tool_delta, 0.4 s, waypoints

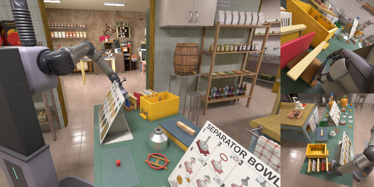R -107 434 1055, 22 97 14, 53 0 -85, 37, tips 13 5 104, 13 74 105, 5 36 59, -8 34 52. Base. Camera 517, 0 34 94, 100 1 0

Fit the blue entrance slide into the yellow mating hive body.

R507505479499494501485t499511500i500488500m500500495r500500497 B500500500
